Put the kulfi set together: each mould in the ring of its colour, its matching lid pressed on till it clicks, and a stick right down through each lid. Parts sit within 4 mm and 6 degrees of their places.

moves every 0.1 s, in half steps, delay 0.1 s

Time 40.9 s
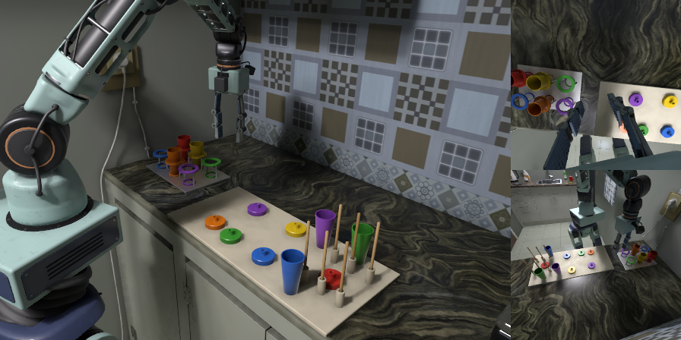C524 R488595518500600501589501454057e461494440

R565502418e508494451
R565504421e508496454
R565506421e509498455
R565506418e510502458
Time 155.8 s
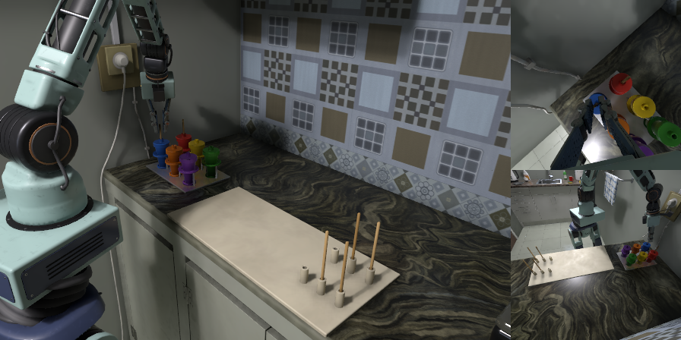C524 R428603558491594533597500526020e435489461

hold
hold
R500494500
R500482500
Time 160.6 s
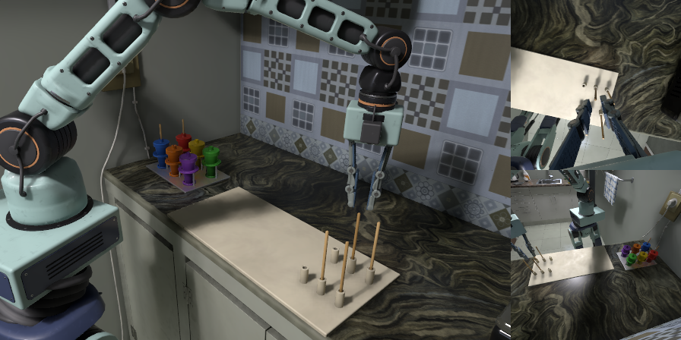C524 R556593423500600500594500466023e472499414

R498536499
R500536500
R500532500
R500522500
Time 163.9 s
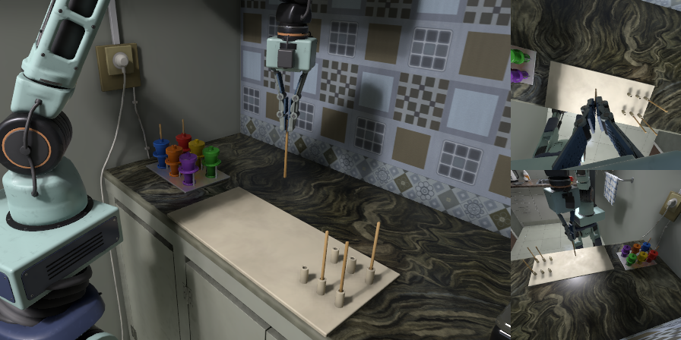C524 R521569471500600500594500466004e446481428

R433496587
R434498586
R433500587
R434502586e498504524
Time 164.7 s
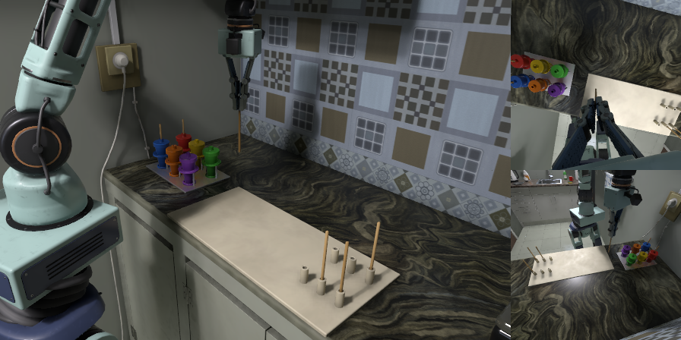C524 R492569510500600500594500466004e441482441

R433504587
R434506586
R436506587
R434508589
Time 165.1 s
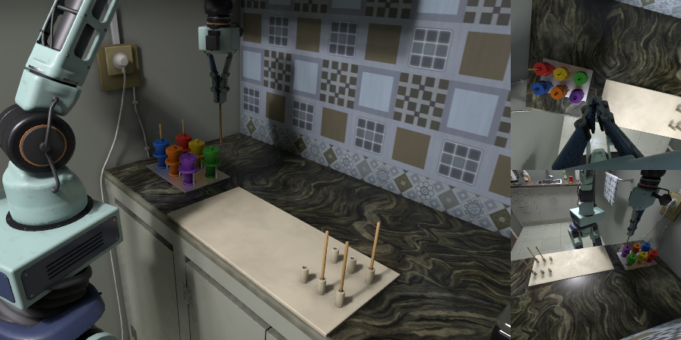C524 R477570529500600499594500466004e440486451

R434510586
R438512581
R447514571
R459514554
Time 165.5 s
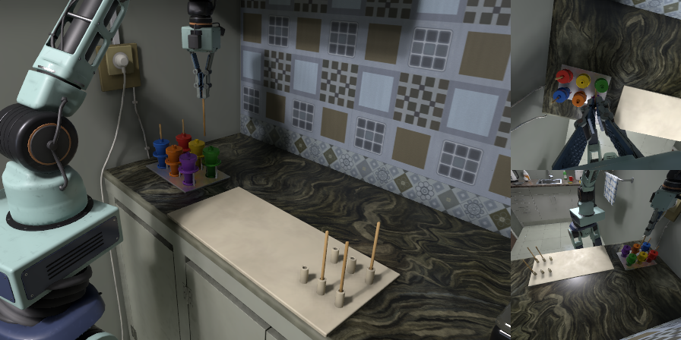C524 R463572548500600499594500466004e439493465

R473512535
R486512520
R496508507
R499502502
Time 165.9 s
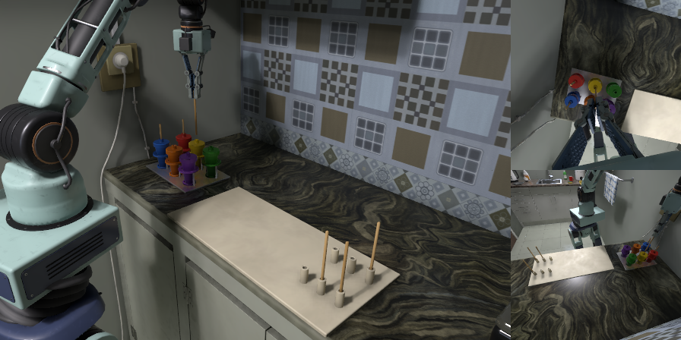C524 R457575557500600500594500466004e437497472

hold
hold
R502510501
R502520501
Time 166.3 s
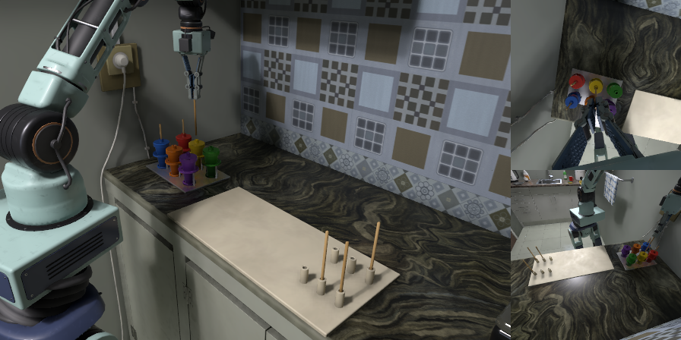C524 R457575557500600500594500466004e437497472

R500526500
R500528500
R500540500
R500554500
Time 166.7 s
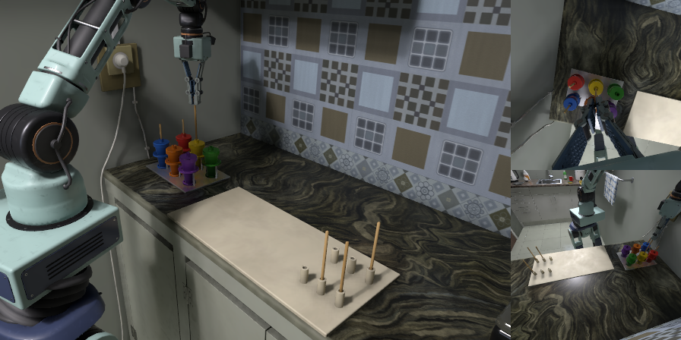C524 R457580557500600500594500466004e438498472

R500566500e513514506
R500570500e515516507
R501564498
R500554500
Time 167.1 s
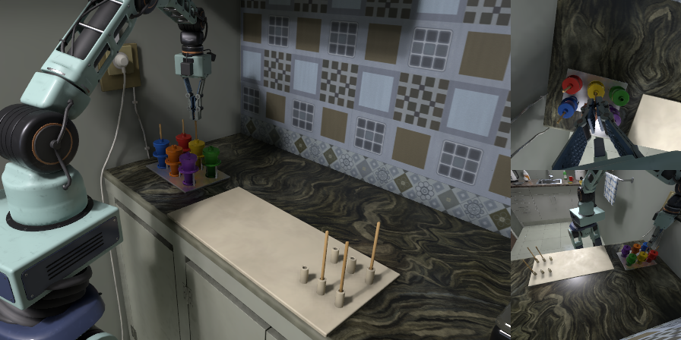C524 R457594557500600500594500466004e440501474

R500536500
R500522500
R500508500
hold
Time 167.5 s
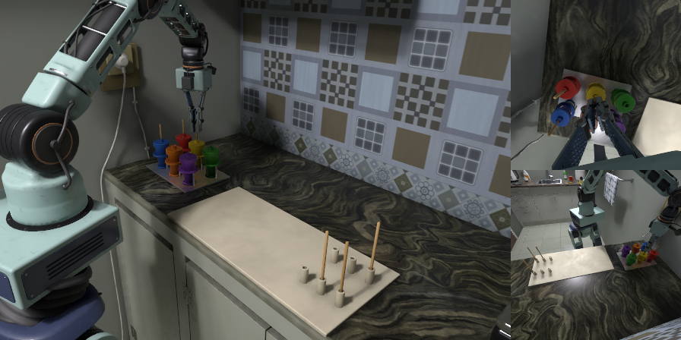C524 R457603557500600500594500466004e441503476

R500502500
hold
R500502500500500500514
hold
hold
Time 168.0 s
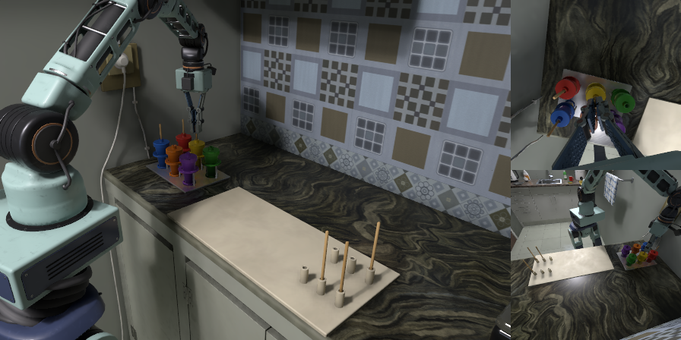C524 R457603557500600500594500466008e441503476

hold
R500498500
R500488500
R500472500
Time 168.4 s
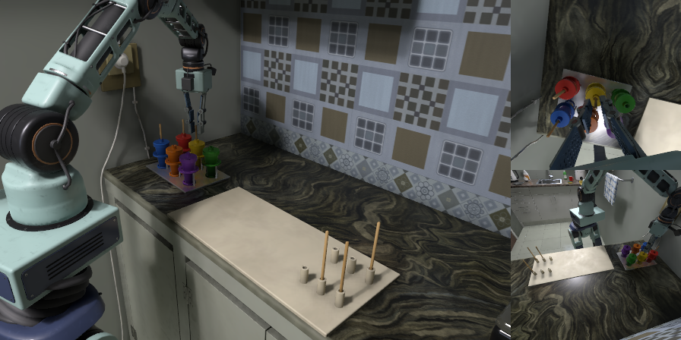C524 R457603557500600500594500466020e441504476

R500448500
R502430494
R519430466
R536444433
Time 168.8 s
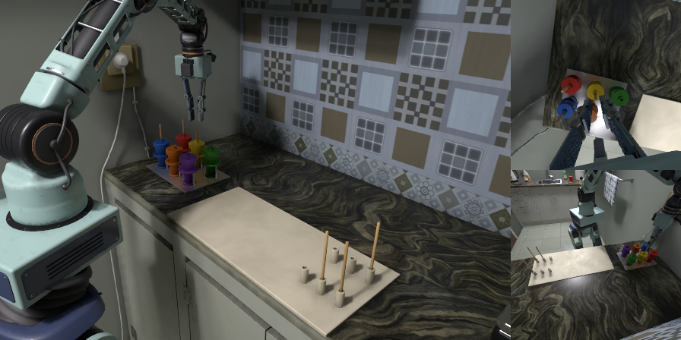C524 R457590556500600500594500466020e440500473

R547460414
R548476410
R551486407
R553490408
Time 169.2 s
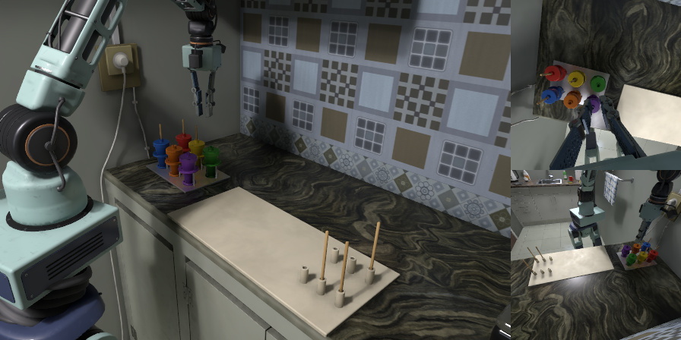C524 R467583537500600501594500466020e440490459

R551492407
R551494407499502502503
R552496405499502502503
R551498407
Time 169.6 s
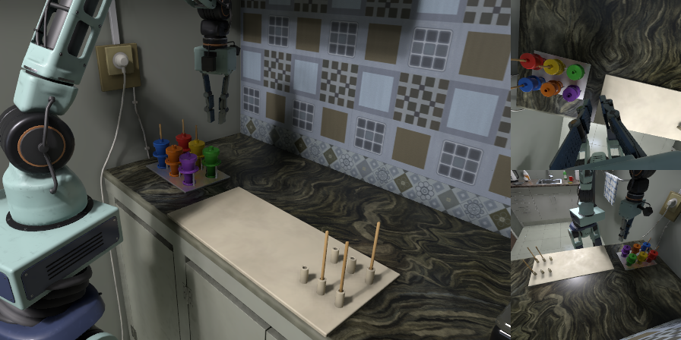C524 R479581516500600501594501465023e438482445

R551500407498502499500
R552500405
R552502405
R552502405
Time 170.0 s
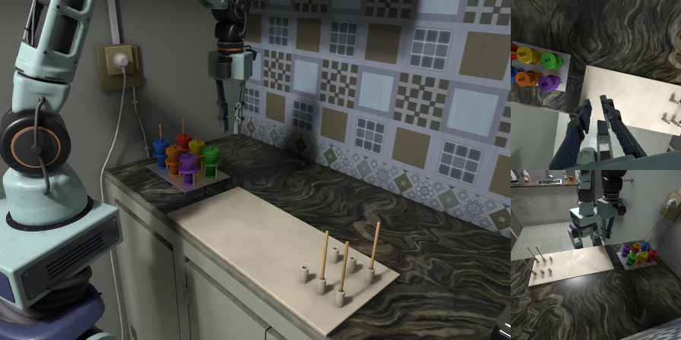C524 R490581495500600501593500464023e436478435

R553504408
R551504410498502499500
R551506407
R551506407e512500471
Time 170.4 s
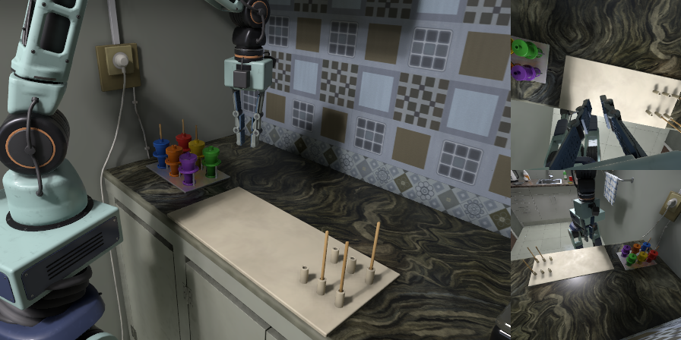C524 R501582475500600500593500464023e435477429

R551506407500502500500e516502472
R552506405
R551508410
R553508408
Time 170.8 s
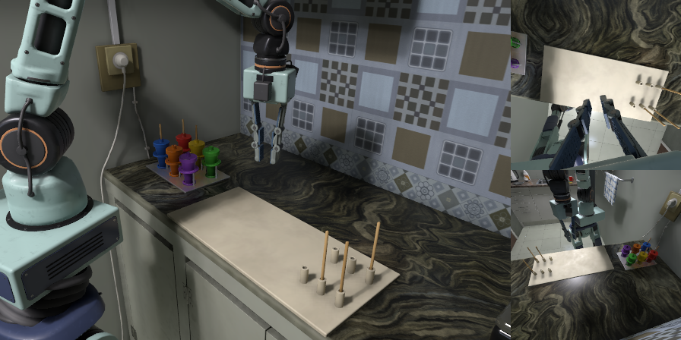C524 R512583454500600501593500463023e437477423

R552510405
R551510407
R551512407498502499500
R551514410
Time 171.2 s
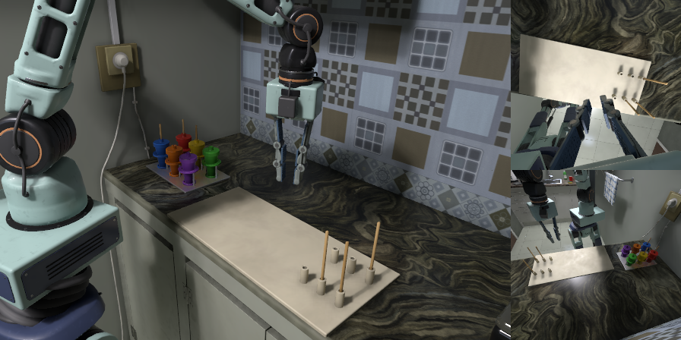C524 R523585433500600501593500463023e443479418

R551516410
R547516414
R540516426
R531516442
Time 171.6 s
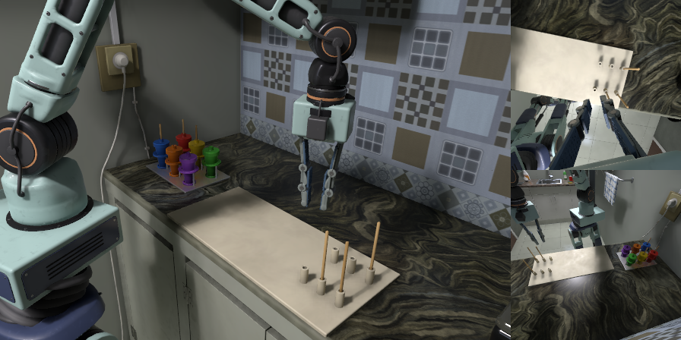C524 R533589414500600500593500462023e452484413

R521516463
R511514481
hold
R500502497
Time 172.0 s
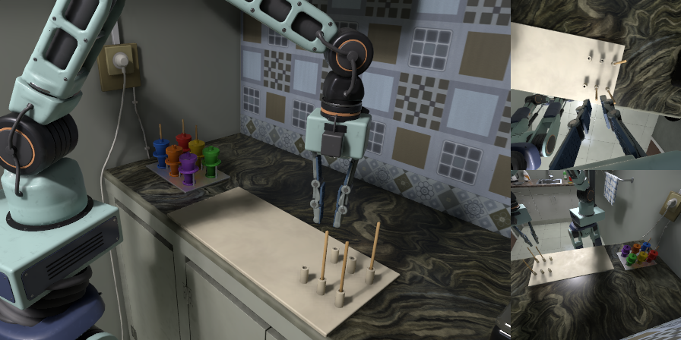C524 R537592406500600500593500462023e457487409

hold
hold
R502510501
R503524500
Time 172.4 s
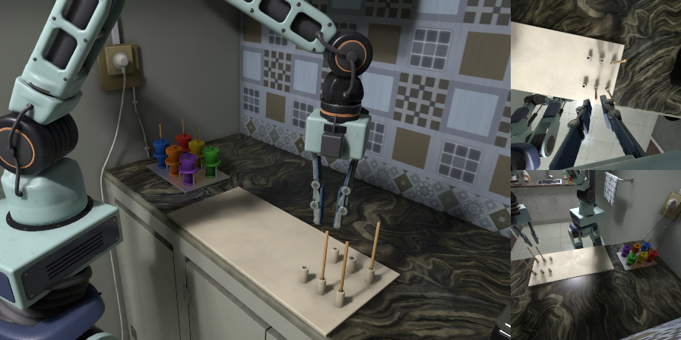C524 R537592406500600500593500462023e457487409

R501540498
R500546500
R499538502
R500522500
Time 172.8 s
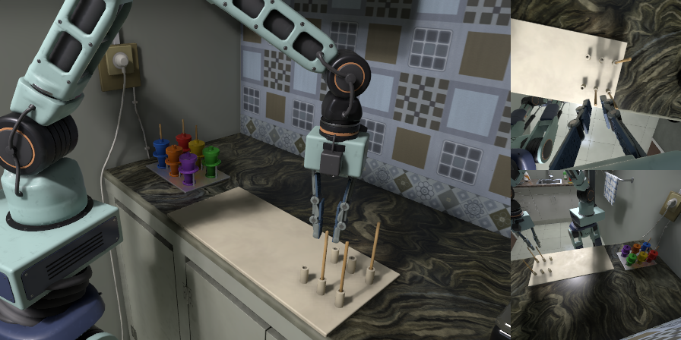C524 R537601406500600500593500462023e460489409

R500510500
hold
hold
R500500500500500500477
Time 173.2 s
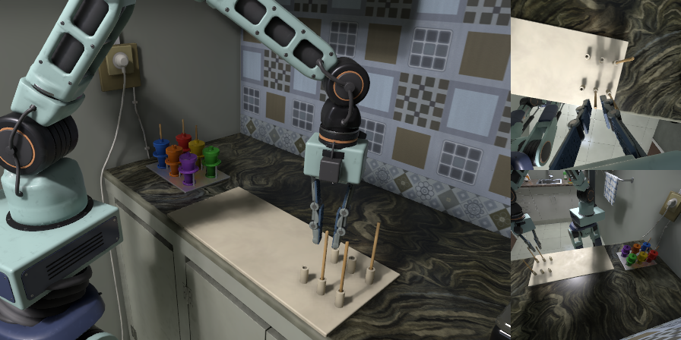C524 R538603406500600500593500462023e461490409

hold
hold
hold
hold
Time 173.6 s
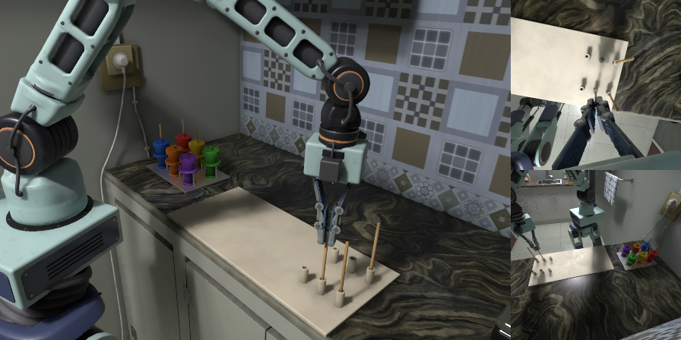C524 R538603406500600500593500462005e461490409

hold
hold
hold
R500488500
R500470500
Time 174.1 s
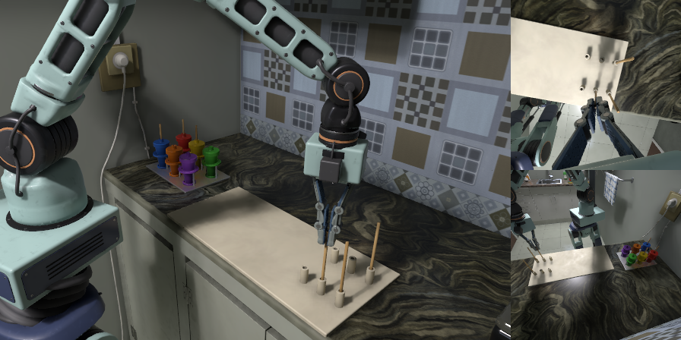C524 R538603406500600500593500462004e461490409

R500444500
R499422502
R493408508
R485406521
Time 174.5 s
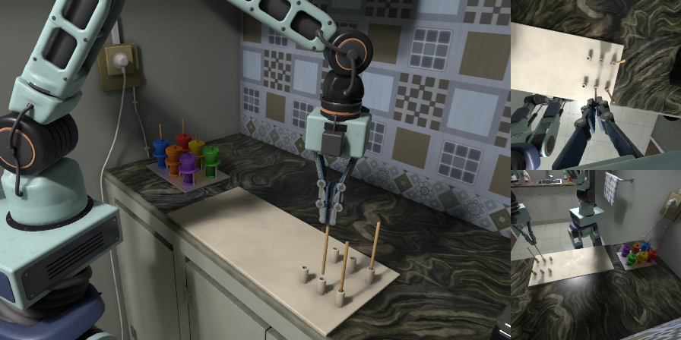C524 R537589406501600500593499462004e456487410

R467424548
R449450572
R440470583
R437478586500500503500
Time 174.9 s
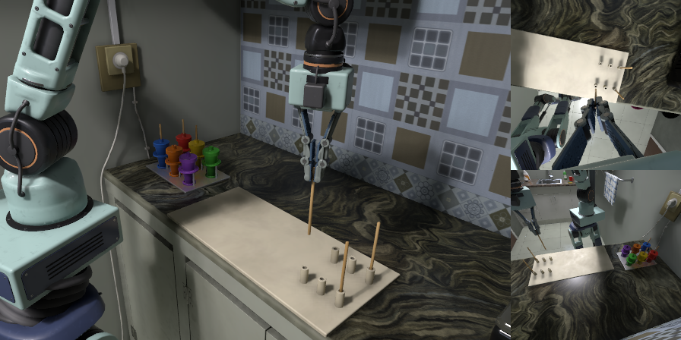C524 R529574418501600500593499462004e446480414

R436482587
R436486590
R437490588
R436492590
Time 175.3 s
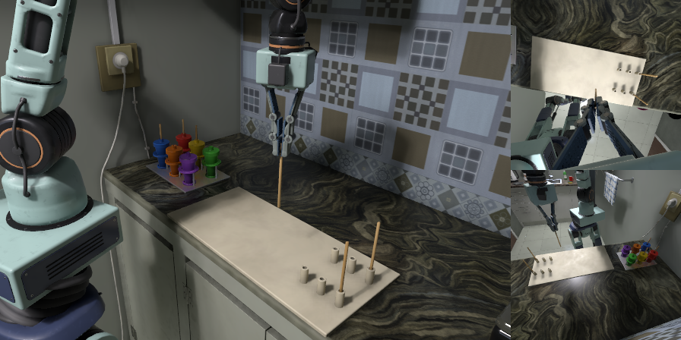C524 R515571438500600500592499462004e434476419

R434492589
R434494589
R437496588
R436496590
